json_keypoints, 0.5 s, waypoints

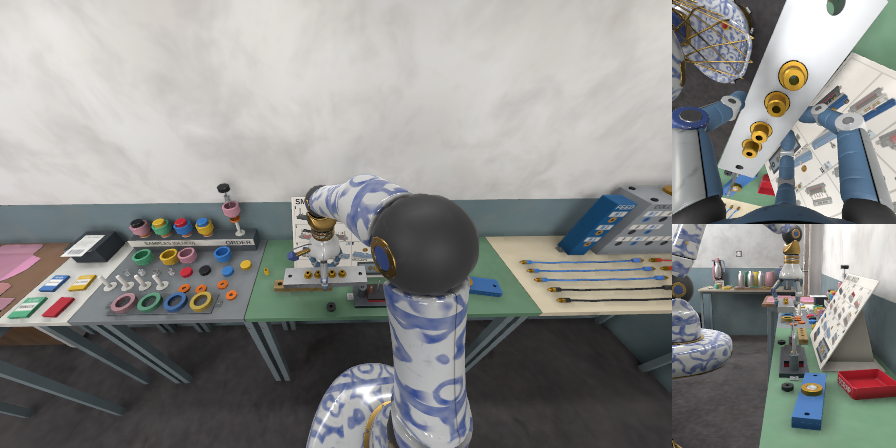R 450 124 159, -1 -1 -100, 100 -10 -1, 49, tips 0 -52 146, 18 15 143, -17 15 143. Base. Camera 25 141 702, 76 -9 -65, -11 -99 0
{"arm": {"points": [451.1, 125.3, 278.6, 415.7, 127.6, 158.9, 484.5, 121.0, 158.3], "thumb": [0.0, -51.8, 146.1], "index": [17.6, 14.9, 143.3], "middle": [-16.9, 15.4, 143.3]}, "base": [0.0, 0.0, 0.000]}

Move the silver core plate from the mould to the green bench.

{"arm": {"points": [450.0, 245.1, 193.5, 421.6, 247.5, 73.8, 475.6, 242.4, 73.2], "thumb": [0.0, -8.6, 133.1], "index": [11.2, -12.2, 132.9], "middle": [-9.1, -12.8, 131.4]}, "base": [0.1, 0.0, 0.000]}
